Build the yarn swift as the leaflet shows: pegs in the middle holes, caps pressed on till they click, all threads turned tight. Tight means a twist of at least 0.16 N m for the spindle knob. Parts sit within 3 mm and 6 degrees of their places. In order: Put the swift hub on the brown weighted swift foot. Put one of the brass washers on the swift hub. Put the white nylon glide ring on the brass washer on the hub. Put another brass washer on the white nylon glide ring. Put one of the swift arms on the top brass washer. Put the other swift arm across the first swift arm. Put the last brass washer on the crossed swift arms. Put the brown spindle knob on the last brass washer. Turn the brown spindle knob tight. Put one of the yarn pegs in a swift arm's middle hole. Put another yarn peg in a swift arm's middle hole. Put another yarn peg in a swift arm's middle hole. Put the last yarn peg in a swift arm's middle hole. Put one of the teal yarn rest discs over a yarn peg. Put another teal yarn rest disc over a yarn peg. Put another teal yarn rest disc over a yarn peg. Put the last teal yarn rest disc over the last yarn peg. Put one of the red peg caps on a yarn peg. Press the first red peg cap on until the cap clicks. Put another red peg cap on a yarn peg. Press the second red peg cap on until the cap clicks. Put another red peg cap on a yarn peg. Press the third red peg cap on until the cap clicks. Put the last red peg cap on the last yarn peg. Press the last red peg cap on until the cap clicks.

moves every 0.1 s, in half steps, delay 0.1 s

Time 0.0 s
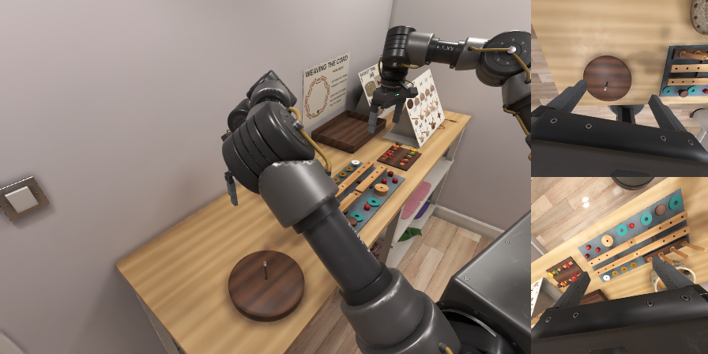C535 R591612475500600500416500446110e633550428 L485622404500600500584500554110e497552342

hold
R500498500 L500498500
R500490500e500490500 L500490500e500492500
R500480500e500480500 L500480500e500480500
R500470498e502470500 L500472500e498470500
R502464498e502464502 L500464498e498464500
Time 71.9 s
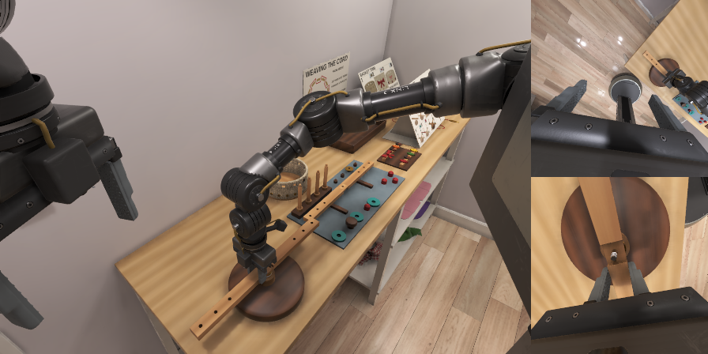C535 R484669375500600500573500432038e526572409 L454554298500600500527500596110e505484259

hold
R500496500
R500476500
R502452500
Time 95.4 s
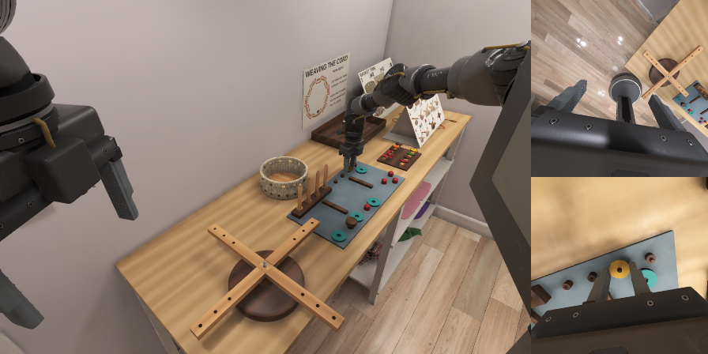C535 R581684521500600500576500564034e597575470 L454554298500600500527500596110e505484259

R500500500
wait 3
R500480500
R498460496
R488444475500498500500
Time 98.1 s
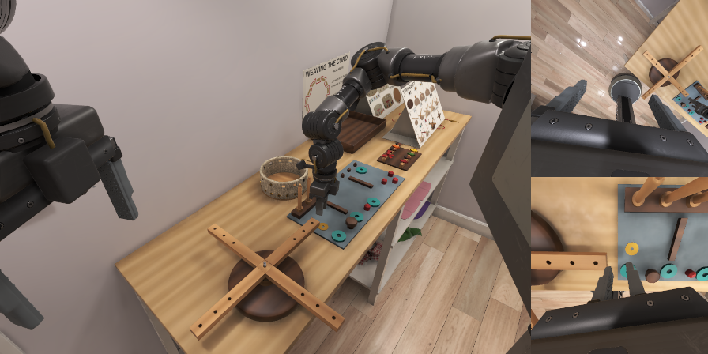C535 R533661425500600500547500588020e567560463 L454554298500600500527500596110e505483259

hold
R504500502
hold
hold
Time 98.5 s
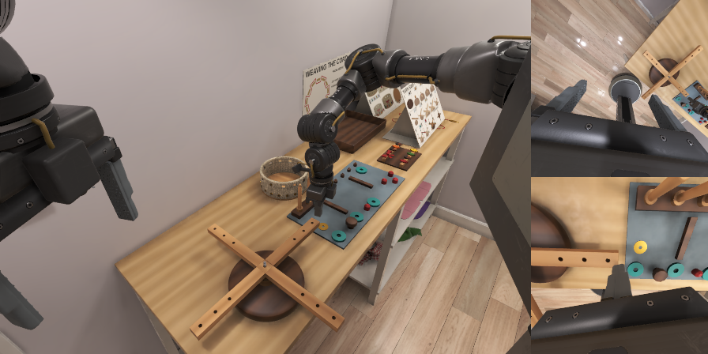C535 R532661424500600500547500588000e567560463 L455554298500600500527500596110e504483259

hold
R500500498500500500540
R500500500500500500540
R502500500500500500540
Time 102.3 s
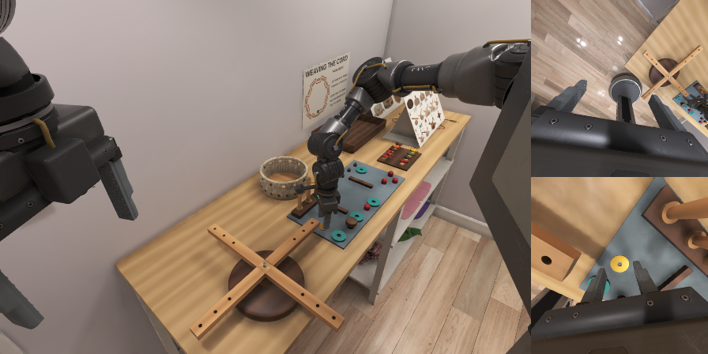C535 R539683436500600500488500599047e574572464 L454554298500600500527500596110e504483259

R500520498
R500510500
hold
hold
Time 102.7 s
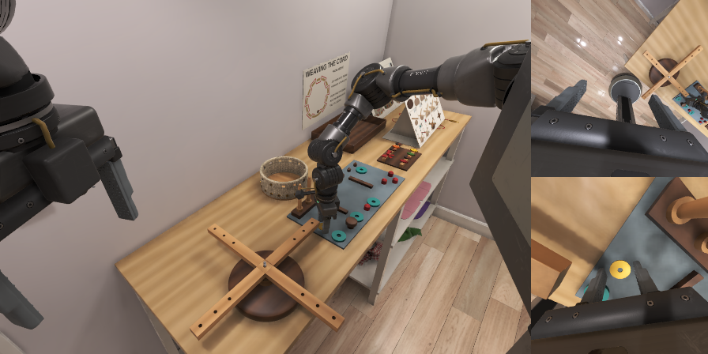C535 R539687436500600500488500599047e574573463 L454554298500600500527500596110e504483259

hold
R500500500500502500460
R500500500500502500460
R500500498500500500460
R500498498500500500462
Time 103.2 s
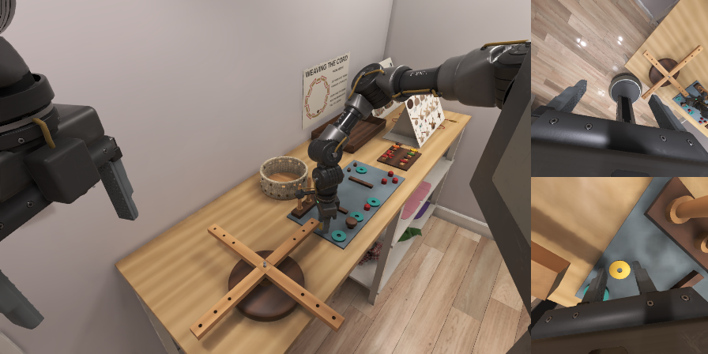C535 R539687436500600500489500599035e574573463 L454554298500600500527500596110e504484259

hold
hold
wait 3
R500480500
R500458500
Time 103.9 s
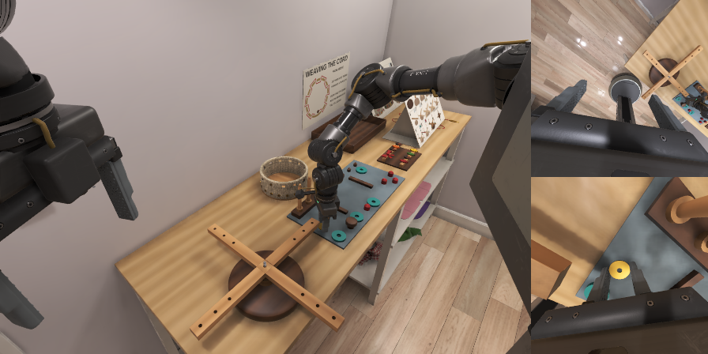C535 R540687436500600500489500599034e574573464 L454554298500600500527500596110e504484259

R498432494e501454514
R499414486500498500500e501448514
R494406471e495448510
R491410453500498498500
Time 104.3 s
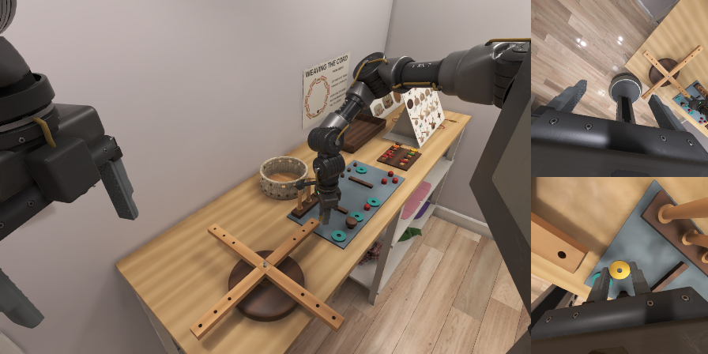C535 R539672434499600500488500599034e575563467 L454554298500600500527500596110e504483259

R485430431500496498500
R480452412
R467472403500494498500
R455484404
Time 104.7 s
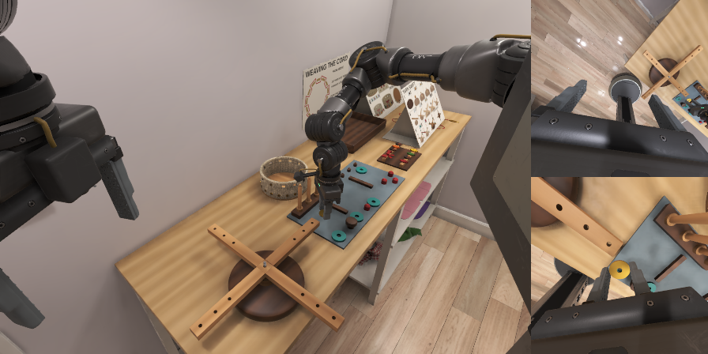C535 R536659420499600500486500599034e564559462 L455554298500600500527500596110e504483259

R440490409500494500500e408502435
R432492421e415498432
R421492428500496500500e423494432
R417494434498496500500
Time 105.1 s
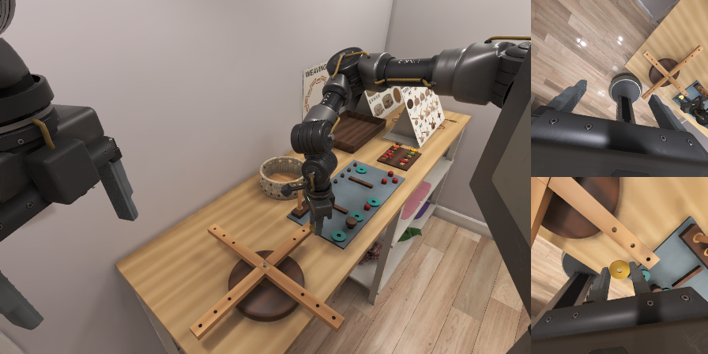C535 R523657402500600500483500599034e546559448 L454554298500600500527500596110e505484259

R412494438500494502500
R412494442500496502500
R412492447500496502500
R417492454
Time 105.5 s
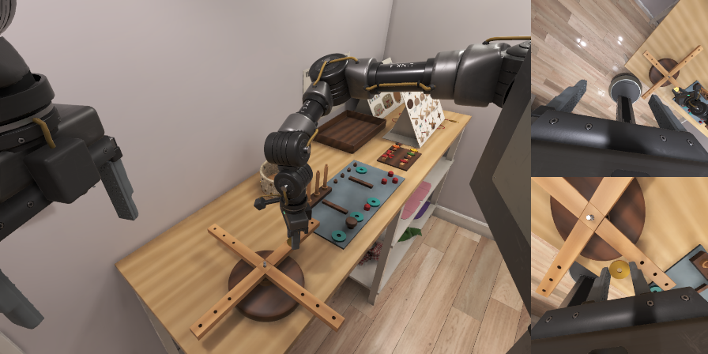C535 R505656389500600500480500598034e534559433 L454554298500600500527500596110e504483259

R434494465500498500500
R454496475500498500500
R477498488
hold
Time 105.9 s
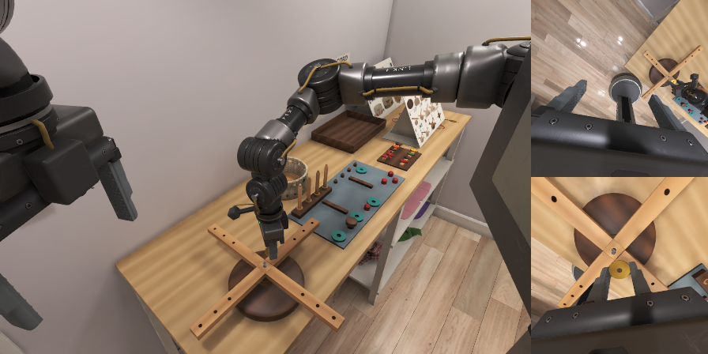C535 R493655382500600500478500598034e529559423 L454554298500600500527500596110e504483259

hold
hold
hold
hold
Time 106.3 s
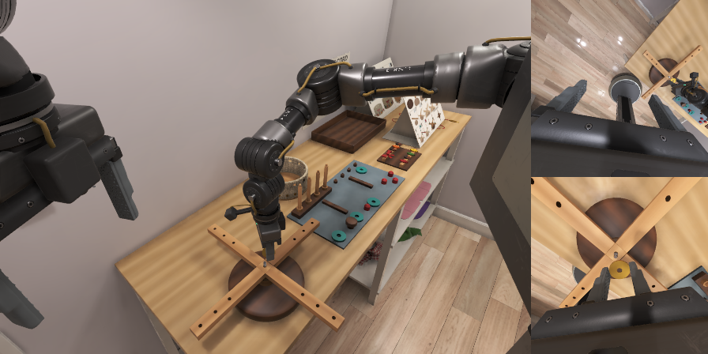C535 R493655383500600500478500598034e529559423 L454554298500600500527500596110e504483259

R494510496
R489518491
R485522489
R485518491
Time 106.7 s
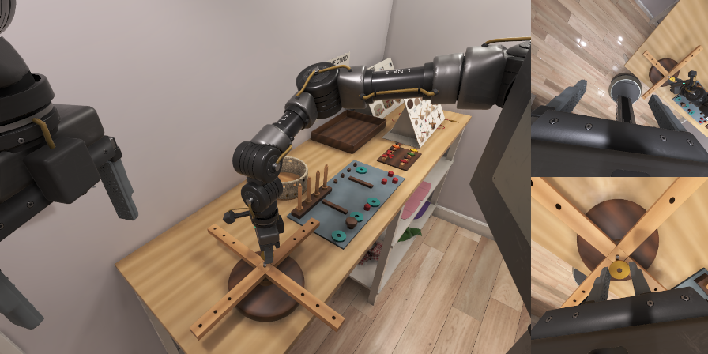C535 R491658381500600500478500598034e528561420 L454554298500600500527500596110e504483259

R492516495
R498514498
R500514500
R500512502
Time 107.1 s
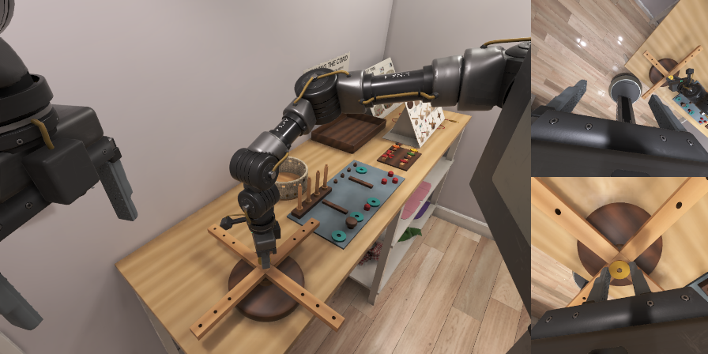C535 R490661380500600500478500598034e527563418 L454554298500600500527500596110e504483259

R500510502
R500510500
R500512500
R502514500
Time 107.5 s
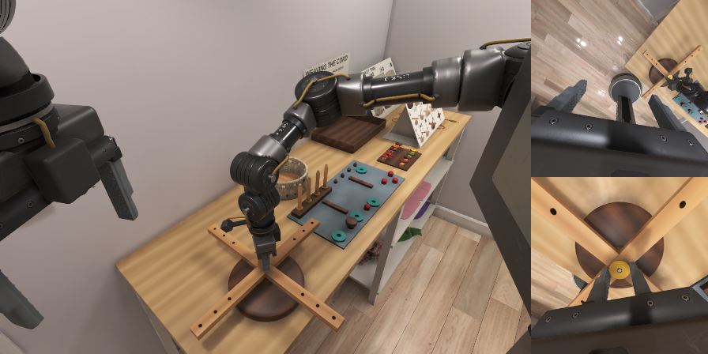C535 R489663381500600500478500598034e527564418 L454554298500600500527500596110e504483259

R502516500
R500514500
R500508500
hold
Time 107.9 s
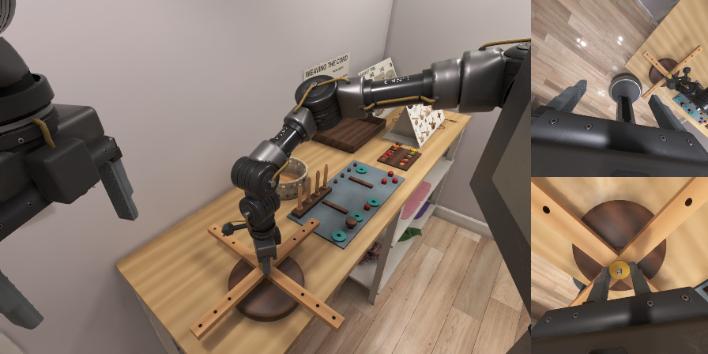C535 R490666381500600500478500598034e527566417 L454554298500600500527500596110e504483259

R500500498
hold
hold
R500500500500500500517
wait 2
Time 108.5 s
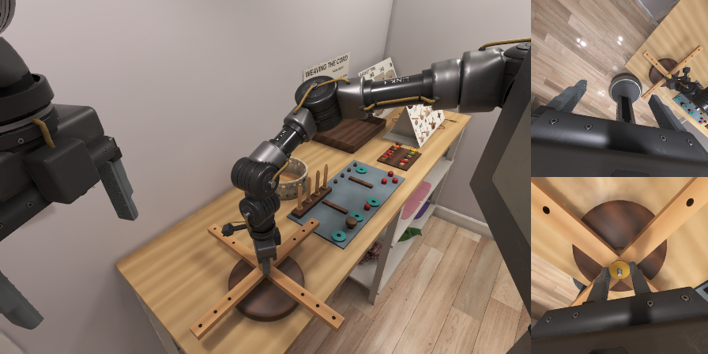C535 R490666381500600500478500598035e527566417 L454554298500600500527500596110e504483259

hold
hold
hold
R500486500
R500464500
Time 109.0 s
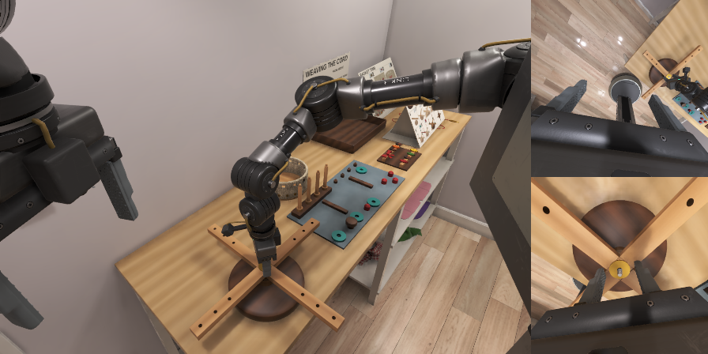C535 R490666381500600500478500598051e527566417 L454554298500600500527500596110e504483259

R517454513
R548464534
R572480553500502500500
R588494564e550488588
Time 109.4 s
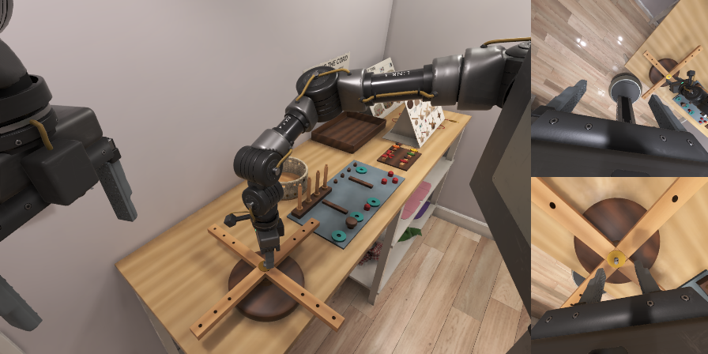C535 R495658384500600500478500598051e532561428 L454555297500600500527500596110e504483259

R593502569
R593504569500502498500
R593504567
R593506567500502500500
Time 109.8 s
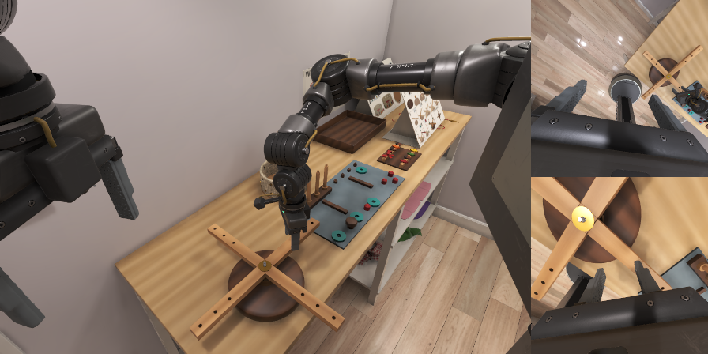C535 R514658399499600500480500598051e544560446 L454554298500600500527500596110e505484259

R593506567500502500500
R595506569500502498500
R593506569500502498500
R593506569
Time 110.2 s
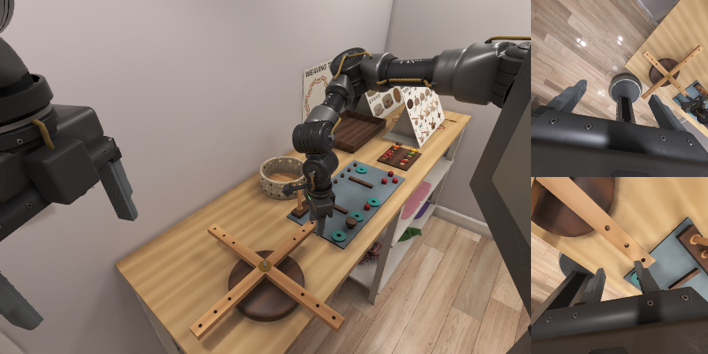C535 R533660413500600500481500598051e562560460 L454554298500600500527500596110e505484259

R593504567500502500500e600488555
R593504567500502500500
R590512565500504500500
R584530560
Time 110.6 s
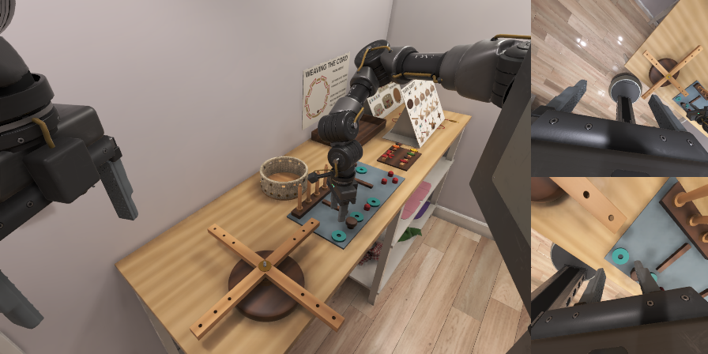C535 R552661427499600500482500598051e584559471 L454554298500600500527500596110e504483259

R565540547
R538544529
R515534511
R502518502
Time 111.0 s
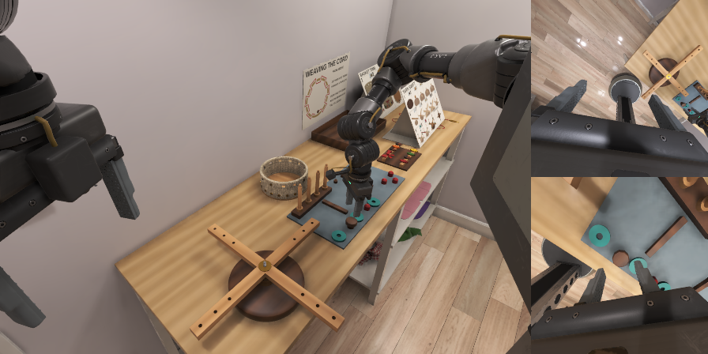C535 R563669435500600500483500599051e594562473 L455554298500600500527500596110e504483259

hold
hold
hold
hold
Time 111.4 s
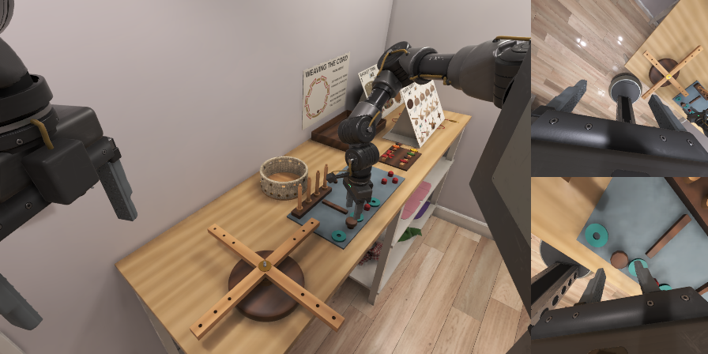C535 R563670435500600500483500599051e594562473 L454554298500600500527500596110e504483259

hold
R500522500500502500500
R500542500500504500500
R502556500
